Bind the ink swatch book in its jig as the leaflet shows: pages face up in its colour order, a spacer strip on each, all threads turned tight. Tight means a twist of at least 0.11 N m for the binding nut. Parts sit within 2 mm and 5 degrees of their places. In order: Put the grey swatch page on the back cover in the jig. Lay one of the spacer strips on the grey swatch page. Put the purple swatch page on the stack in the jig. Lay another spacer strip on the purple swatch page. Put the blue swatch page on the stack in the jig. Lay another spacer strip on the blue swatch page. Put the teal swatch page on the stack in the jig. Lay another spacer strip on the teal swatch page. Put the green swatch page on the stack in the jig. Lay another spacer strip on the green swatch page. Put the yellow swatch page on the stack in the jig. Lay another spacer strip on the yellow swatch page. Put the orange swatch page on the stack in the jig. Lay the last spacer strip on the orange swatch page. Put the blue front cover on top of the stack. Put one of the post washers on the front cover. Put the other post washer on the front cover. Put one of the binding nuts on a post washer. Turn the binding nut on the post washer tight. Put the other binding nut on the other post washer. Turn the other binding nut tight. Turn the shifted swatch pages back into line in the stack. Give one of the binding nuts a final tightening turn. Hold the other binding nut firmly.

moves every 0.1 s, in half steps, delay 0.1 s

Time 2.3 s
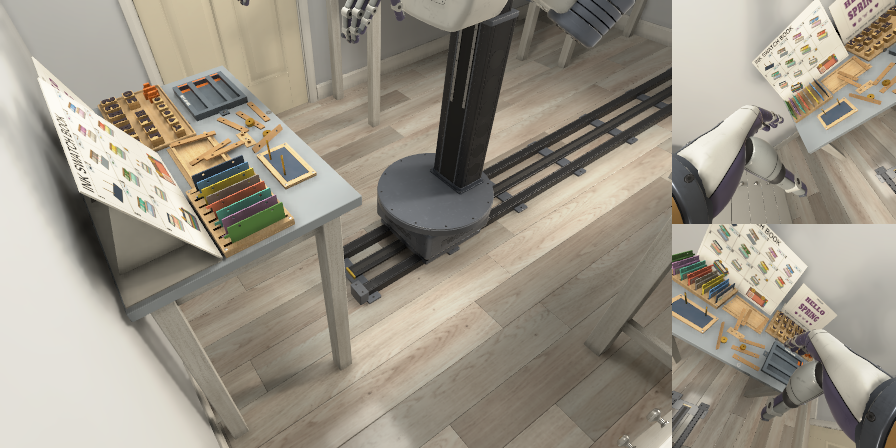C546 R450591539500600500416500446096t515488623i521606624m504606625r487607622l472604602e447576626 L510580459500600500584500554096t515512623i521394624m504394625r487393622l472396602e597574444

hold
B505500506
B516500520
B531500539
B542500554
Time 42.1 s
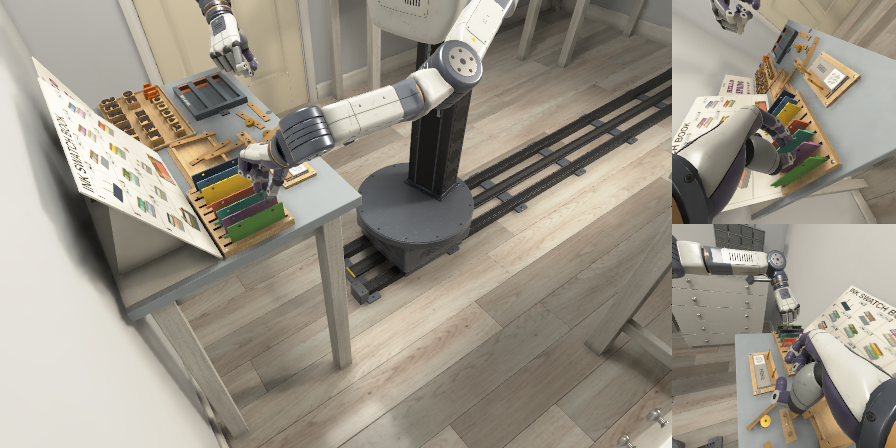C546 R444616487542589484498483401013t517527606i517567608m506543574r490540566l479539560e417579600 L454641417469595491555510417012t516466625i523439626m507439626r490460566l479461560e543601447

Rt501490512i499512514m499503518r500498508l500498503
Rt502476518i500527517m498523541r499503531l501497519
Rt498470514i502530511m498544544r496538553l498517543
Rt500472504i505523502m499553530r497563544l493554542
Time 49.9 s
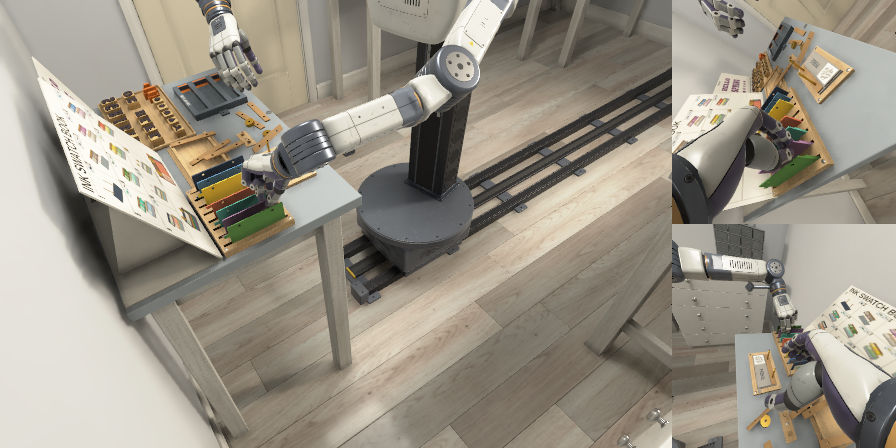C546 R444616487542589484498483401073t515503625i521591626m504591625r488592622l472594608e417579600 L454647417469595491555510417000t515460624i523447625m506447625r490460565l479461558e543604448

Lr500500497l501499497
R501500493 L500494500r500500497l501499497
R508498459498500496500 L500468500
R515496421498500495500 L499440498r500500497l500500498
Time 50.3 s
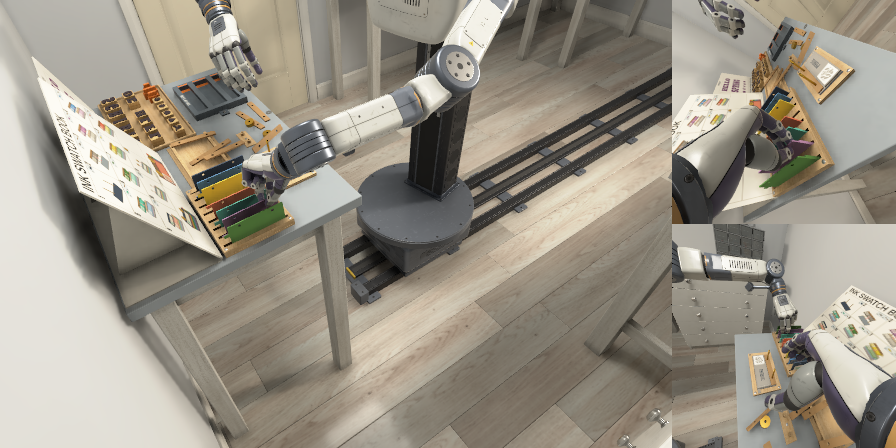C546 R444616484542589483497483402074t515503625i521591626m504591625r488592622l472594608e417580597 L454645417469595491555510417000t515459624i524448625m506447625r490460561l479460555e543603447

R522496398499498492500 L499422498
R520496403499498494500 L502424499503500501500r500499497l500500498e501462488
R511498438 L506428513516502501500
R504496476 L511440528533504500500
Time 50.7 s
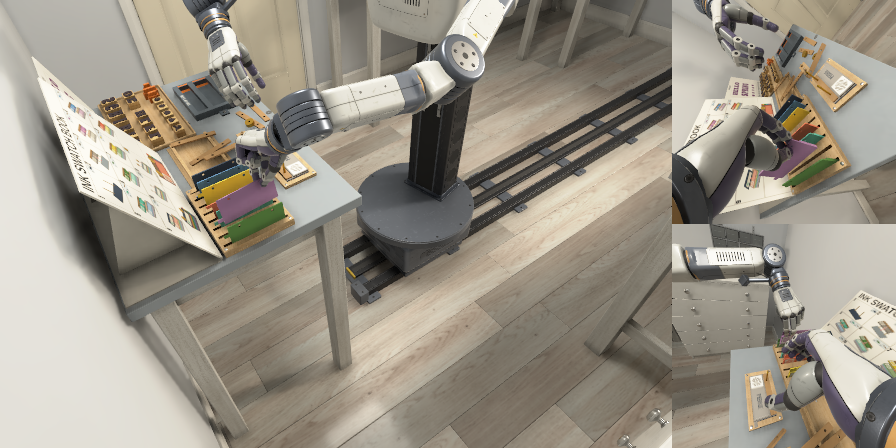C546 R448615466546587484498483402074t515503625i521591626m504591625r488592622l472594608e419581579 L454629418469595495554514417000t515459624i524448625m506447625r490459558l479460553e543596445

R500500500 L513460543547506503500r500499498l500499499
L513478549556506503500
L516494550558506502500
L516496550558506502500r500498499l500499499
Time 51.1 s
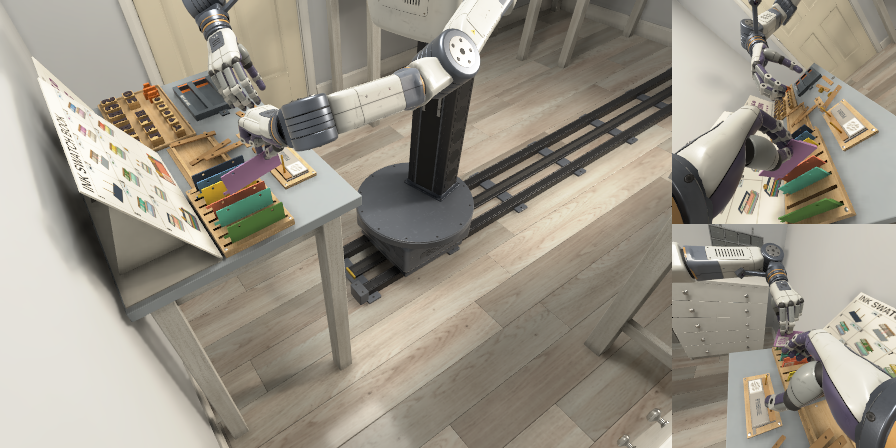C546 R448615466546587483498482402074t515503625i521591626m504591625r488592622l472594608e419581579 L457623429467589530550544426000t515459624i524448625m506447625r490458556l478459552e541598447

L518496549558506502500
L517496552561506503500
L515498552561506503500
L516498554561506503500
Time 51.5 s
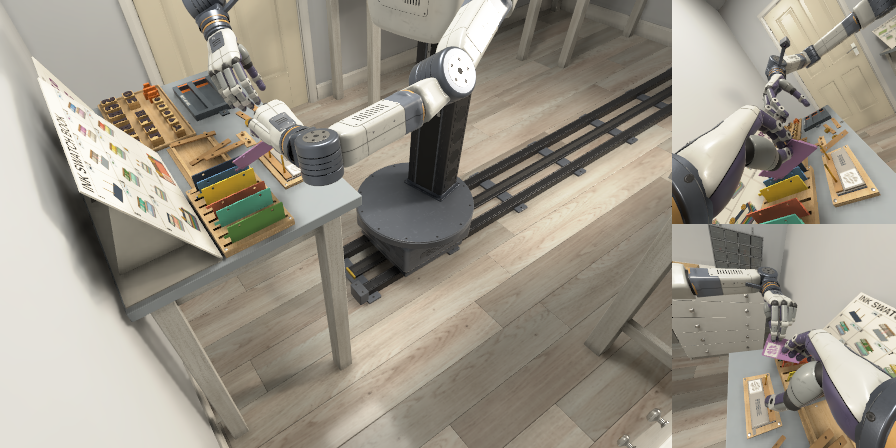C546 R448615466546587483498482402074t515503625i521591626m504591625r488592622l472594608e419581579 L460622440467568565546572448000t515459624i524448625m506447625r490457556l478458551e542608450

L516496554558506502500e524576520
L516498554558506502500
L516498554561506503500
L515500552556506503500
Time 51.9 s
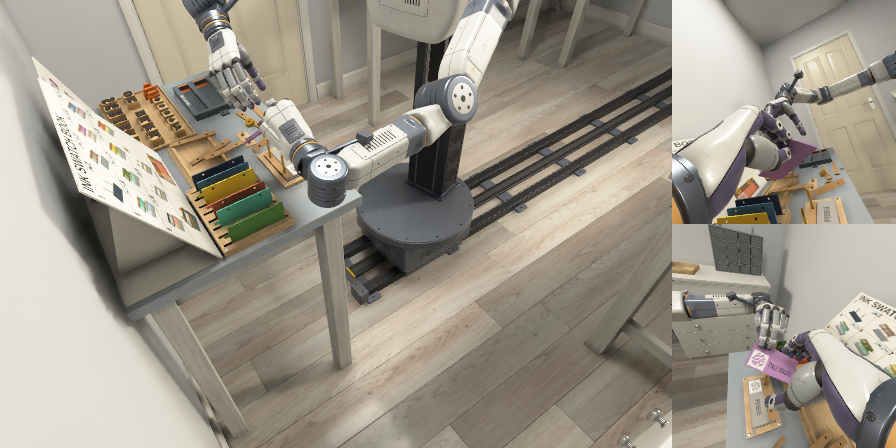C546 R448615466546587483498482402074t515503625i521591626m504591625r488592622l472594608e419581579 L463620452469536588543588480000t515459624i524448625m506447625r490457556l478458551e546624455

L511500534538504501500
hold
L500498500503500501500
L498502501
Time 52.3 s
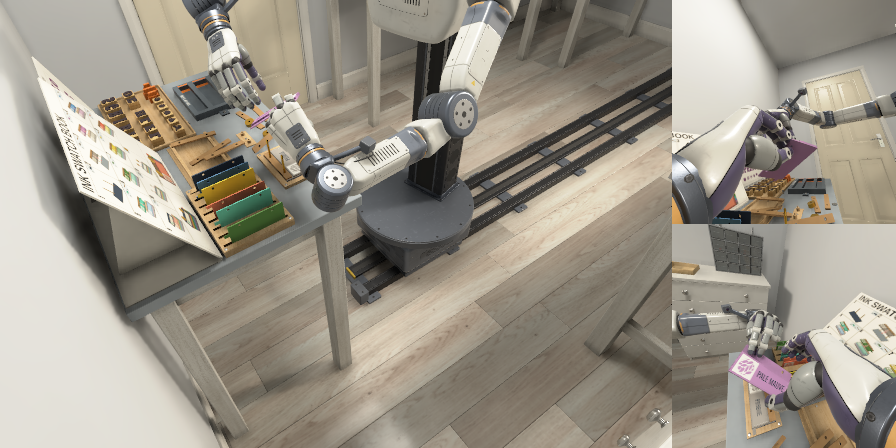C546 R448615466546587483498482402074t515503625i521591626m504591625r488592622l472594608e419581579 L465619456470520593542590494000t515459624i524448625m506447625r490457556l478458551e549631459

hold
hold
hold
R507518497492504493500
R515536493487506486500
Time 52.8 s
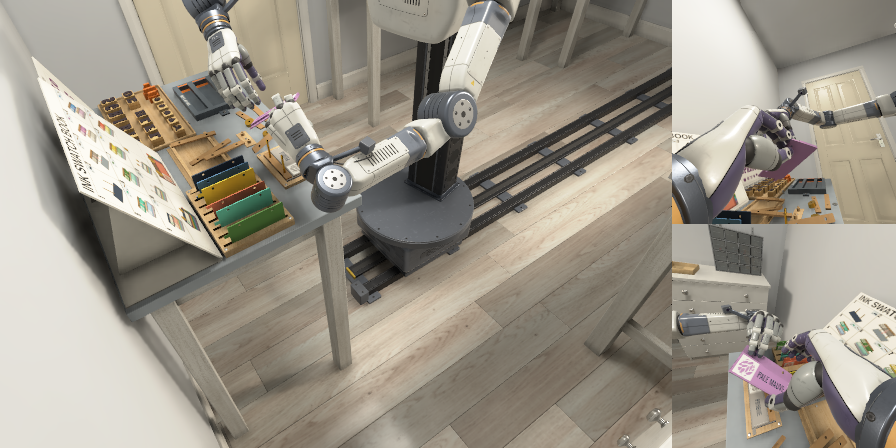C546 R449615466546587483498482402074t515503625i521591626m504591625r488592622l472594608e419582580 L465619457470520593542591494000t515459624i524448625m506447625r490457556l478458551e548631459

R517544494487506486500
R516534493e501522502
R516526493e502510495
R516522493499500498500e502506490
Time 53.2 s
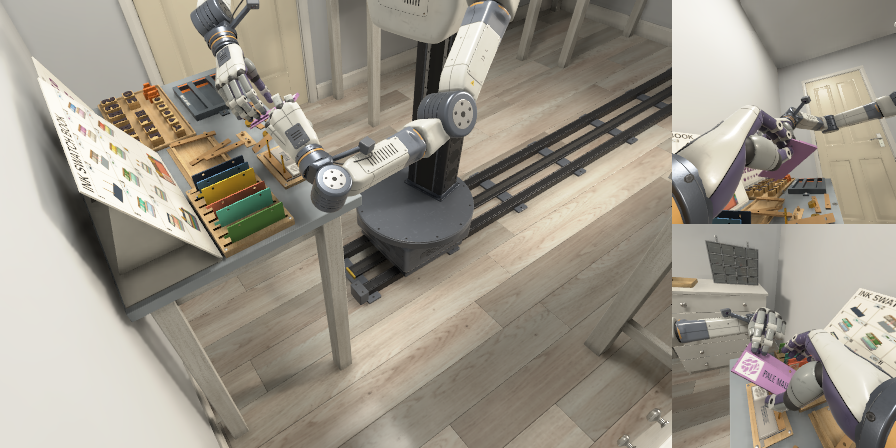C546 R452623464552582475493475403074t515503625i521591626m504591625r488592622l472594608e419588581 L464619457470520593542591493000t515459624i524448625m506447625r490457556l478458551e548631459

R509514496
hold
R500500500
hold
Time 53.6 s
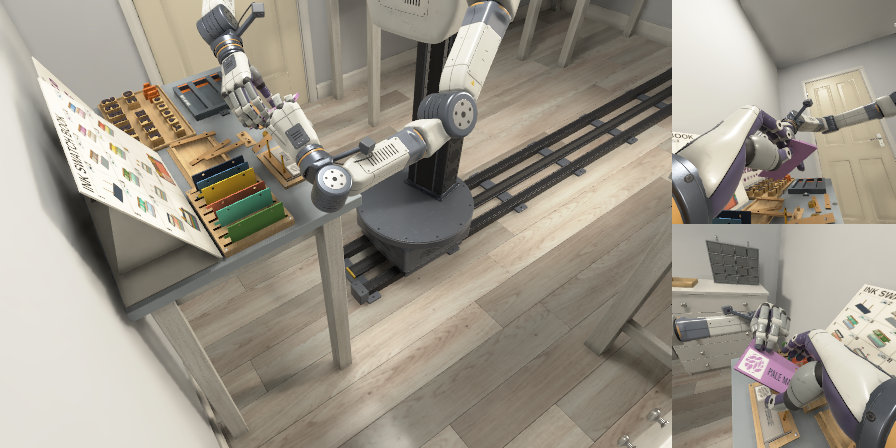C546 R454625463553581475492475404074t515503625i521591626m504591625r488592622l472594608e419589580 L465619457470520593542591493000t515459624i524448625m506447625r490457556l478458551e548631459

Rt500504500i500495500m500494500r500494500l500495502
Rt500510500i500489500m500488500r500488500l500489502
Rt500510500i500489500m500488500r500488500l500488501
Rt500510500i500491500m500495500r500495500l500494500
